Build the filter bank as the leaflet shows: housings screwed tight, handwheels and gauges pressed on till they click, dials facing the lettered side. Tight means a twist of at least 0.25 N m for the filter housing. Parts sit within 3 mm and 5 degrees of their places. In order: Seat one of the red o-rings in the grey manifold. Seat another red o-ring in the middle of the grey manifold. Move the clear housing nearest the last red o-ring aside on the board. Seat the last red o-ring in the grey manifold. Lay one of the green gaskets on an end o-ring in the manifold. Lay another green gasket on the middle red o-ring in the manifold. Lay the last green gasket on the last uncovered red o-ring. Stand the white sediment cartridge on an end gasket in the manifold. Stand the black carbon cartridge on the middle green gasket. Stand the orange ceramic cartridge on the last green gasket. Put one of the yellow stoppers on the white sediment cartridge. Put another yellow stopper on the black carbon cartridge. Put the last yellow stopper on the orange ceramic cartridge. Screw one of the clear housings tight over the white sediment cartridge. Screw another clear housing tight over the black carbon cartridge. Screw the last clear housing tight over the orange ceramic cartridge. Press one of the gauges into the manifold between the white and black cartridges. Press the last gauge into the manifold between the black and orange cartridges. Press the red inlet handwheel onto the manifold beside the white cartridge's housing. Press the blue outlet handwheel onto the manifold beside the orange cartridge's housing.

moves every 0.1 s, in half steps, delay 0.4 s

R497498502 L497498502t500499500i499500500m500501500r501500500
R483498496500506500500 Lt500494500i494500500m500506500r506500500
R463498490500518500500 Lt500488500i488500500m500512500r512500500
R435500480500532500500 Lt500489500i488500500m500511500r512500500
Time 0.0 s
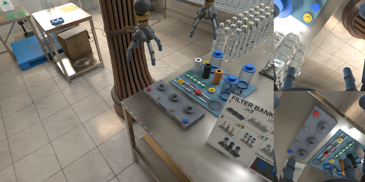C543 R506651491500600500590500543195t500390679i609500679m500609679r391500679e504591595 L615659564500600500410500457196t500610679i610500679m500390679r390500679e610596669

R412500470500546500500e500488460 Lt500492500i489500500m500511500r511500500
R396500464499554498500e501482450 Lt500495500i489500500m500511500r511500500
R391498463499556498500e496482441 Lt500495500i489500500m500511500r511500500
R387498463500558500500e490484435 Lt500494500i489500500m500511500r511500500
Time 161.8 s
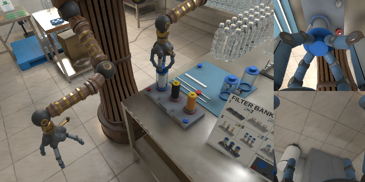C543 R380732386500600500526500404195t500390679i609500679m500609679r391500679e448656465 L533675488500600500460500408037t500528678i528501679m501472679r473500679e607583557

hold
L498498501500500500500
hold
hold
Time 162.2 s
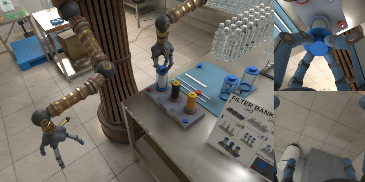C543 R380732386500600500526500404195t500390679i609500679m500609679r391500679e448655465 L533675488500600500437500423037t500528678i528501679m501472679r473500679e607583557

hold
hold
Li484498493m499515493r517497492
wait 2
L499500503t500494497i488498495m499512495r513498494
L498502504500498500500t500498499i496499498m500504498r504499498
Lt500501500i501500500m500499500r499500500
L498502504500494500500t500501500i501500500m500499500r499500500
L499502503500468500500t500502500i501500500m500498500r498500500
L498500501500440500500t500502500i502500500m499498500r498500500
L498500501500422500500t500505500i505499500m499496500r494500500e501502497
L497498502500410500500
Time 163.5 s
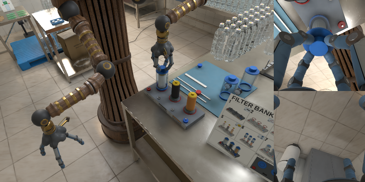C543 R380732386500600500526500404195t500390679i609500679m500609679r391500679e448655465 L533675488500600500437500422039t500529678i530501679m501470679r472500679e607583557

L497498502500406500500i503499500e501504497
L498500501500406500500
L499500503499408498500e496500493
L499498503499408498500
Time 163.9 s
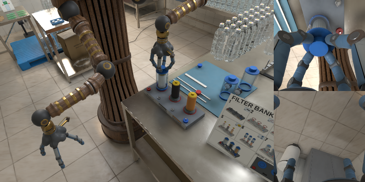C543 R380732386500600500526500404195t500390679i609500679m500609679r391500679e448655465 L533675488500600500473500404044t500532678i532501679m501468679r469500679e608583557

L498496501500406500500e501504497
L498498501500406500500
L497500502500408500500e498502494
L497500502500408500500
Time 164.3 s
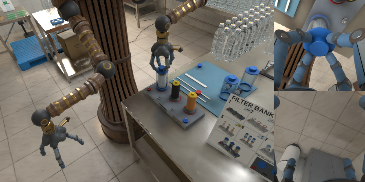C543 R380732386500600500526500404195t500390679i609500679m500609679r391500679e448656465 L533675488500600500543500410050t500535678i535500679m501466679r465500679e607584557

L498498501500406500500e497498495
L498498501500406500500
L498498501500408500500
L499498503500408500500e502506499
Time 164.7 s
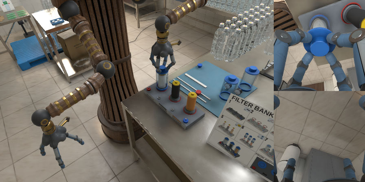C543 R380732386500600500526500404195t500390679i609500679m500609679r391500679e448655465 L532675488500600500592500461050t500535678i535500679m501466679r465500679e608584557

L499500503500406500500
L498500501500406500500e497498495
L498500501500408500500
L498496501500408500500
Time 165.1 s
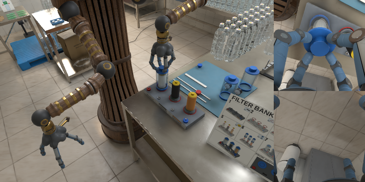C543 R380732386500600500526500404195t500390679i609500679m500609679r391500679e448656465 L532675488500600500595500531050t500535678i535500679m501466679r465500679e607584557

L498498504500406500500e503506501
L498500504500406500500
L498498501500406500500e502502499
L498498501500408500500
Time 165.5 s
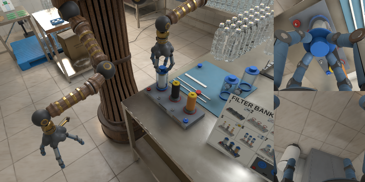C543 R380732386500600500526500404195t500390679i609500679m500609679r391500679e449656465 L533675488500600500551500586050t500535678i535500679m501466679r465500680e607584557

L498498501500408500500e498498497
L498500501500406500500
L498498501500406500500
L498498504500408500500e499502498
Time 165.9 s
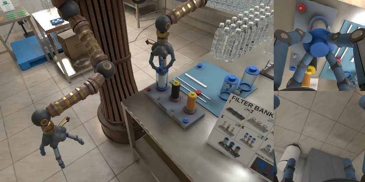C543 R380732386500600500526500404195t500390679i609500679m500609679r391500679e448655465 L533675488500600500481499598050t500535678i535500679m501466679r465500680e608585557

L498498504499408498500
L498498501499406498500
L498498501498410501500e499506498
L498500501498418501500
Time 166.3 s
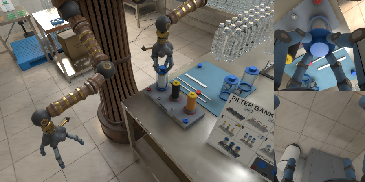C543 R380732386500600500526500404195t500390679i609500679m500609679r391500679e448655465 L532675488499600500421499561050t500535678i535500679m501466679r465500680e608585557

L499498503500434500500
L499498503500464500500
hold
hold
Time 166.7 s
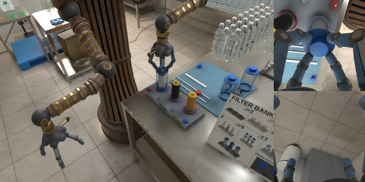C543 R380732386500600500526500404195t500390679i609500679m500609679r391500679e449656465 L532675488500600500400500495050t500535678i535500679m501466679r465500680e608585557

hold
hold
hold
L499498503
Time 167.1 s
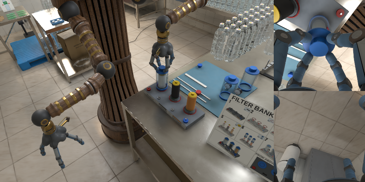C543 R380732386500600500526500404195t500390679i609500679m500609679r391500679e448656465 L533675488500600499407499464050t500535678i535500679m501466679r465500680e608586558

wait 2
Li497500500m499502500r503500500
Lt500494501i492500500m499507500r508500500
Lt500489501i489500500m500511500
L498500504500506500500t500490500i493500499m500506499r507500499
L498500504500532500500t500499499i496500498m500502499e496496493
L498500504500560500500t500496497i491501495m500508496r508500496
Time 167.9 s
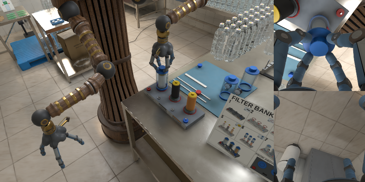C543 R380732386500600500526500404195t500390679i609500679m500609679r391500679e448656465 L533675488500600499407499464047t500533679i533500680m500468679r468500680e608586558

L499500503500578500500t500492495i485501493m500514493r513500494
L499500503500590500500t500489494i482501491m501518491r516500492e496500493
L498498504500594500500t500489495m501517492
L497498502500594500500m501516493e498500494
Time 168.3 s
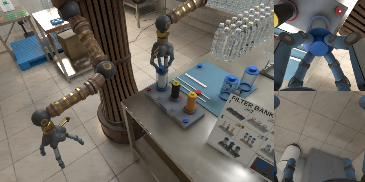C543 R380732386500600500526500404195t500390679i609500679m500609679r391500679e448656465 L533675488500600499402500481039t500529680i530499680m500471680r472500680e608585558

L497498502500594500500
L498498504500592500500e500502496
L498498504500592500500
L497498502500594500500e500502496
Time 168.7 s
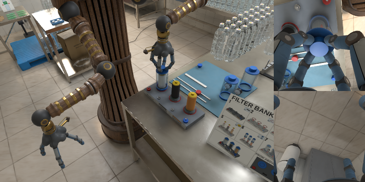C543 R380732386500600500526500404195t500390679i609500679m500609679r391500679e449656465 L533675488499600500416499555037t500528679i528500679m500472679r473500679e608585558

L497498502500594500500
L497498502500594500500e495496492
L497498502500594500500
L498498504500594500500
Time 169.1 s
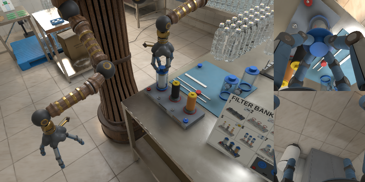C543 R380732386500600500526500404195t500390679i609500679m500609679r391500679e448655465 L533675488499600500464500593036t500527679i528499679m500472679r473500679e608585558

L498498504500594500500e500502496
L496498505500594500500
L496498505500592500500e498500494
L496498505500592500500
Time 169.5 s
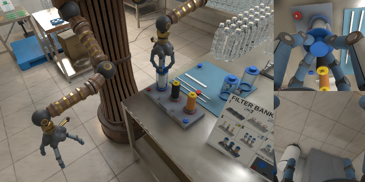C543 R380732386500600500526500404195t500390679i609500679m500609679r391500679e449656465 L533675488500600500535500594036t500527679i528499679m499472679r473500679e608584558

L496498505500594500500i484501493m503517492r516499493e495498492
L496498505500594500500
L498498504500594500500
L498498504500594500500e495500492
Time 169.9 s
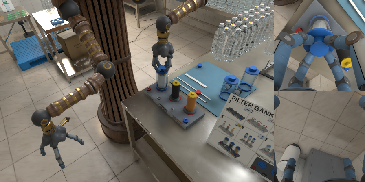C543 R380732386500600500526500404195t500390679i609500679m500609679r391500679e448655465 L533675488500600500592500539036t500528679i528499679m499472679r472500679e608584557

L498498504500594500500
L496498505500594500500e500502496
L498498504500592500500
L498498504499592498500e496496493
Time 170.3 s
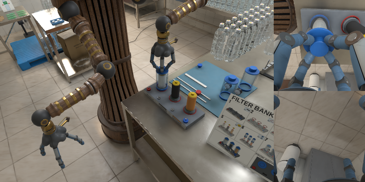C543 R380732386500600500526500404195t500390679i609500679m500609679r391500679e448655465 L533675488500600500597500477036t500528679i528500679m499472679r472500679e608585557

L499498506499594498500
L499498506500594500500
L498498504500594500500e498500497
L499498503500594500500
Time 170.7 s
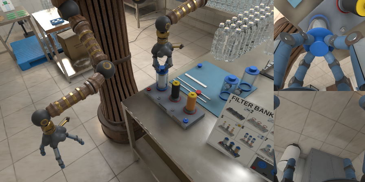C543 R380732386500600500526500404195t500390679i609500679m500609679r391500679e448655465 L533676488500600500558500419036t500528679i528500679m500472679r473500679e608584557

L499498503500590500500e497500495
L499498503500582500500
L499498503500566500500
L499498503500536500500
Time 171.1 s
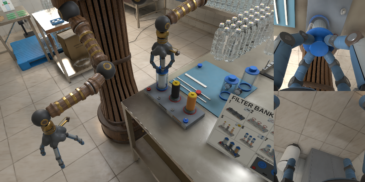C543 R380732386500600500526500404195t500390679i609500679m500609679r391500679e449656465 L533676488500600499490499401036t500528679i529500680m500472679r473500679e608583557

hold
Lt500492496i486500494m501513494r512498495
Li488500495m501511495r510498496
Lt500495498i492500497m501507497r507499497
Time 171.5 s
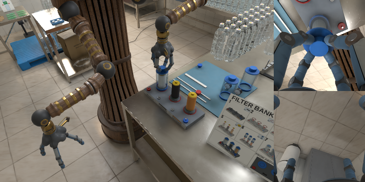C543 R380732386500600500526500404195t500390679i609500679m500609679r391500679e448656465 L533676488500600499439500421036t500528679i529500680m500472679r473500679e608583557

Lt500499499i498500499m500502499r502500499
Lt500501500i501500500m500499500r499500500
Lt500501500i501500500m500499500r499500500
L499498503500490500500t500501500i502500500m500498500r498500500
L499498503500462500500t500502500m500498500r498500500e496498493
L497500502500436500500t500505499i505500499m500495499r494500499
L497500502500420500500t500506499
L498498501500410500500t500503500i503499500e500504496
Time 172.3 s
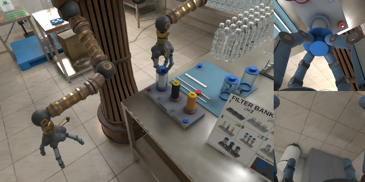C543 R380732386500600500526500404195t500390679i609500679m500609679r391500679e448656465 L533675488500600499438500422040t500530679i531501680m500471679r471500680e608584558

L498498501500406500500i501499499r499500500
L498498501500408500500t500499500e495500492
L499498503500408500500t500499500
L499498503500406500500e496502493
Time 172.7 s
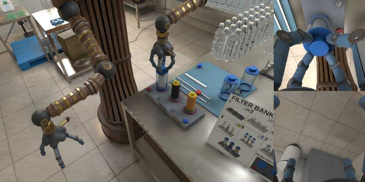C543 R380732386500600500526500404195t500390679i609500679m500609679r391500679e448656465 L533676488500600500476500403049t500535679i534501679m500467678r467500679e608584557

L497500502500406500500
L497500502500408500500e498504494
L498498501502408499500
L498498501502406499500e497500492
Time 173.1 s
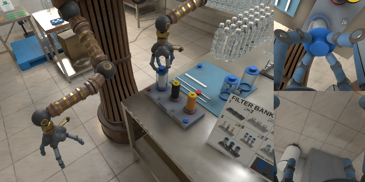C543 R380732386500600500526500404195t500390679i609500679m500609679r391500679e449656465 L533675488500600500554500416050t500535679i535500678m500465678r465500679e608584557

L498498501500406500500
L499498503500408500500
L498498504500408500500e502506499
L497500502500406500500
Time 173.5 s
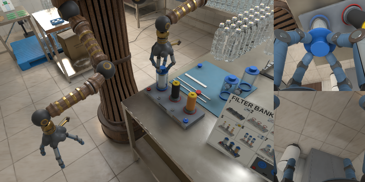C543 R380732386500600500526500404195t500390679i609500679m500609679r391500679e448655465 L533675488500600500593500464050t500535679i535500678m500465678r465500679e608584557

L498500501500406500500e497498495
L498500501500408500500
L498496501500408500500
L498498501500408500500e502506499
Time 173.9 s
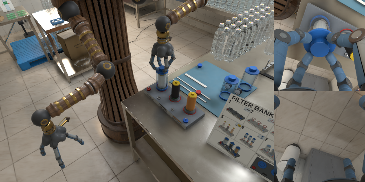C543 R380732386500600500526500404195t500390679i609500679m500609679r391500679e448655465 L533675488500600501594500535050t500535679i535500678m500465678r465500679e608585557

L499498503500406500500
L499498503500406500500e499502498
L498500501500408500500
L498498501500408500500e497500495
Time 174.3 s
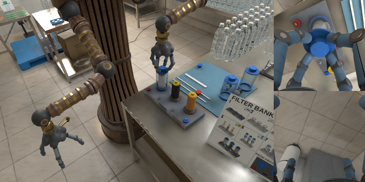C543 R380732386500600500526500404195t500390679i609500679m500609679r391500679e448656465 L533675488500600501548500588050t500535679i535500678m500465678r465500679e608585557

L498498501500406500500
L498498504500406500500
L498498504500408500500e498504497
L498498501499408498500
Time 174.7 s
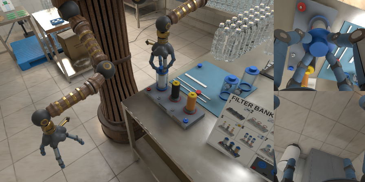C543 R380732386500600500526500404195t500390679i609500679m500609679r391500679e448656465 L533676488499600500478500597050t500535679i535500678m500465678r465500679e608585558

L498498501499406498500
L498498501500406500500e502506499
L498500501498412501500
L498500501500420500500e502502499
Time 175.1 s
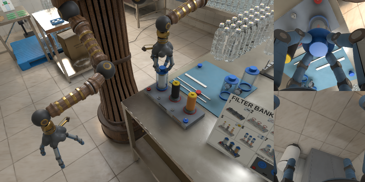C543 R380732386500600500526500404195t500390679i609500679m500609679r391500679e448656465 L533675488499600500419499558050t500535679i535500678m500465678r465500679e608585558

L498498504500440500500
L497498502500470500500
hold
hold
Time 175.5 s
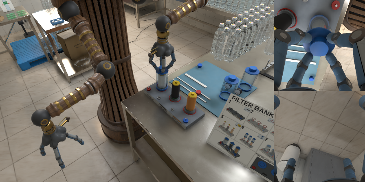C543 R380732386500600500526500404195t500390679i609500679m500609679r391500679e448655465 L533675488500600499400500492050t500535679i535500678m500465678r465500679e608586558

L499498503
Lt500495500i496500500m500504500r505500500
Lt500489500i491500500m500510500r510500500
L498498501500502500500t500489500i489500501m500511501r511500500
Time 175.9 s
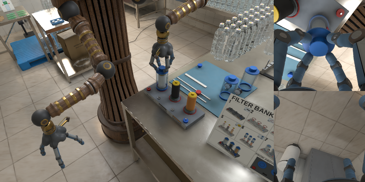C543 R380732386500600500526500404195t500390679i609500679m500609679r391500679e448655465 L533676488500600500407500464050t500535679i535500678m500465678r465500679e608586558

Lt500498500i496500500m500505500r505500500
L499500503499516498500t500497498m500503498r503500498
L499502503500544500500t500492496i492501495m500509495r508500495
L498500501500568500500t500488495i486501493m501514493r514499493e501500497
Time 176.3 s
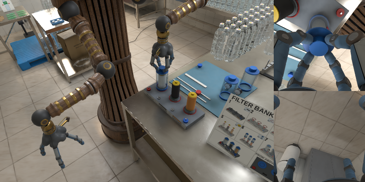C543 R380732386500600500526500404195t500390679i609500679m500609679r391500679e448655465 L533675488500600500407500464039t500529680i531500679m500470679r471500679e608586558

L498500501500582500500t500487494i484501492m501516492r515499492
L498500501500590500500i485501493r515499493e497496495
L498498501500594500500
L498498501500594500500
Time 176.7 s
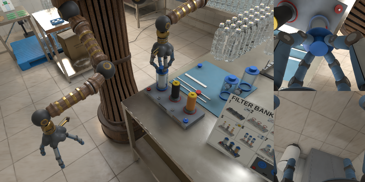C543 R380732386500600500526500404195t500390679i609500679m500609679r391500679e448655465 L533676488500600500401500487037t500528679i530499679m500471679r473501679e608586558

L498498501500594500500e500500496
L497498502500594500500
L497498502500594500500e500500496
L497498502500594500500
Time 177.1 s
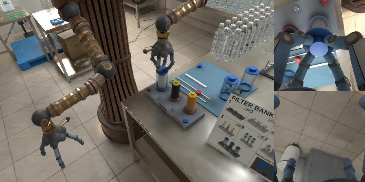C543 R380732386500600500526500404195t500390679i609500679m500609679r391500679e449656465 L533676488500600500415500553036t500527679i529499679m499472679r473500679e608585558

L497498502500594500500e500500496
L497498502500594500500
L495498503500594500500t500489495i486503493m503516492e500500496
L495498503500594500500
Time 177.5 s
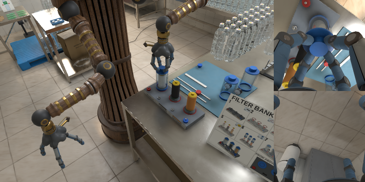C543 R380732386500600500526500404195t500390679i609500679m500609679r391500679e448655465 L533676488500600500481500598036t500527679i529499679m499471679r473500679e608585558

L495498503500594500500e500500496
L495498503500594500500
L496498505500594500500e496498493
L496498505500594500500
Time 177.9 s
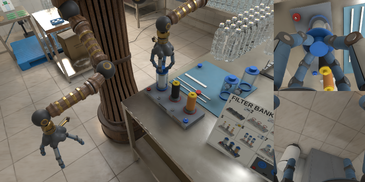C543 R380732386500600500526500404195t500390679i609500679m500609679r391500679e448655465 L533676488500600500542500591036t500527679i529499678m499472679r473500679e608585557

L496498505500594500500e496500493
L496498505500592500500
L496498505500592500500e496500493
L497498507502594499500
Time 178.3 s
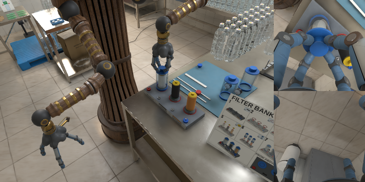C543 R380732386500600500526500404195t500390679i609500679m500609679r391500679e448655465 L533676488500600500592500540036t500527679i529499678m500472679r473500679e608584557

L497498507502594499500e500500496
L497498507500594500500
L499498506500594500500e498498497
L499498506500594500500
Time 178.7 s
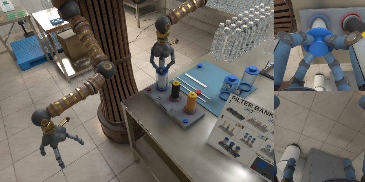C543 R380732386500600500526500404195t500390679i609500679m500609679r391500679e448656465 L533676488500600500595500470036t500527679i529500678m500472679r473500679e608584557

L499498506502594499500
L499498506502594499500e501500497
L500498504500592500500
L500498504500592500500e501498502
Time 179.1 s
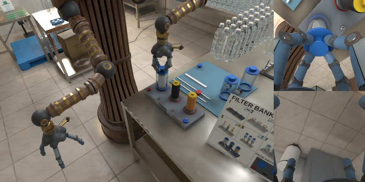C543 R380732386500600500526500404195t500390679i609500679m500609679r391500679e448655465 L533676488501600499551499414036t500527679i529500678m500472679r473500679e607583557

L500498504502588499500
L500498504502580499500
L499498503500554500500e498498497
L499498503500522500500
